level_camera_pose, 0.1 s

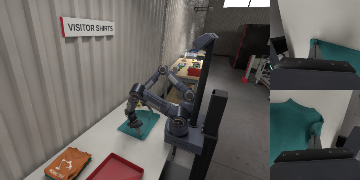R 201 790 1348, 49 87 -10, 85 -50 -18, 3. L 78 841 1015, 44 87 -24, -76 50 41, 2. Base. Camera 889, 2 39 92, 100 -4 0
R550698587549587490585450482003 L520710504544587476424550541002 B500500500

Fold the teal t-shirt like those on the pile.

R551698586549587490585450482003 L521710503544586476424550541000 B505500500
